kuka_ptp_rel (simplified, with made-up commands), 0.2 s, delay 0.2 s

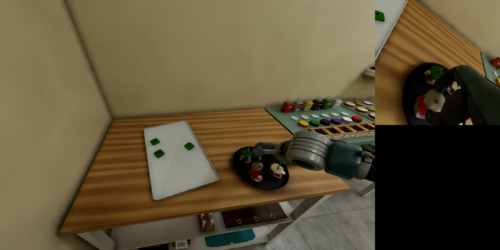R joints 49 106 -57 136 60 -56 61, 385 -362 933, -1 0 -100, 96 -27 -1, 38, tips 16 18 124, 24 71 125, 6 72 125, -10 42 57, -22 41 52. Torso joints 638. Base. Head -14 37. Camera 134 -26 1373, 77 -19 -61, -25 -97 0

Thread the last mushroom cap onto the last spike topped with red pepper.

PTP_REL {A1 -0.06, A2 0.02, A3 -0.21, A4 0.05, A5 -0.30, A6 0.14, A7 0.20}
GRIP(24.0)
SET_thumb({thumb_x -0.8, thumb_y -1.6, thumb_z 1.0})
SET_ring({ring_x 0.1, ring_y -0.1, ring_z 1.2})
